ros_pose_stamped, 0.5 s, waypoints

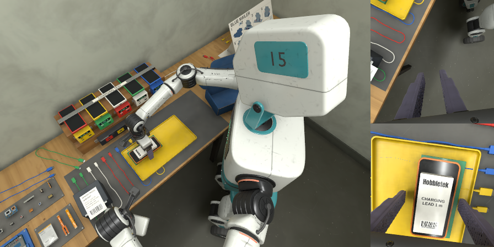R 523 -3 33, 0 0 -100, 80 -60 0, 102. L 398 335 220, 1 -17 -99, -100 -1 0, 29. Base. Camera 204 402 1049, 13 -51 -85, -97 -23 -1
right_pose: {position: {x: 0.5235, y: -0.0029, z: 0.0332}, orientation: {x: 0.893, y: 0.449, z: 0.002, w: 0.001}}
right_gripper: {position: 0.1024}
left_pose: {position: {x: 0.3982, y: 0.3351, z: 0.2197}, orientation: {x: 0.707, y: -0.702, z: 0.062, w: 0.058}}
left_gripper: {position: 0.0294}
base: {forward: 0.0000, left: 0.0000, turn_left: 0.000}

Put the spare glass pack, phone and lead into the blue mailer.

right_pose: {position: {x: 0.5288, y: -0.0067, z: 0.0245}, orientation: {x: 0.893, y: 0.449, z: 0.002, w: 0.001}}
left_pose: {position: {x: 0.3982, y: 0.3350, z: 0.2198}, orientation: {x: 0.707, y: -0.702, z: 0.061, w: 0.057}}
